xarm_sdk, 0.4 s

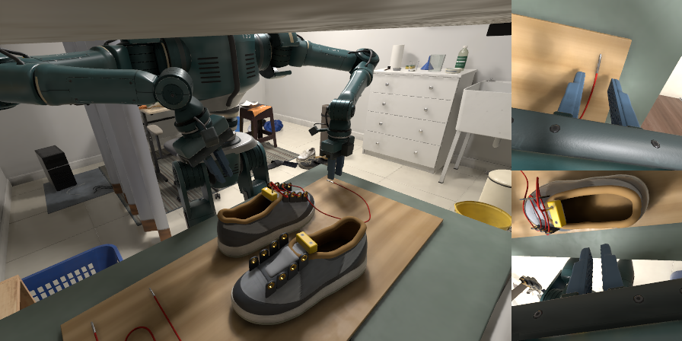R 350 -152 185, -1 35 -94, 16 -92 -35, 12. L 320 249 46, -1 -1 -100, -12 99 0, 31. Base. Camera 832 -354 447, -77 46 -45, 53 85 -6
right.set_servo_cartesian([349.5, -152.3, 184.8, -159.7, -3.0, 9.0])
right.set_gripper_position(94)
left.set_servo_cartesian([319.8, 248.7, 46.1, -179.7, -0.5, -173.1])
left.set_gripper_position(236)
base.move(0.0, 0.0, 0.0)

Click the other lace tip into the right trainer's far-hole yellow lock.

right.set_servo_cartesian([349.3, -152.2, 184.8, -159.7, -3.0, 9.0])
left.set_servo_cartesian([319.8, 248.8, 36.0, -179.7, -0.4, -171.7])
left.set_gripper_position(104)
base.move(0.1, 0.0, 0.0)
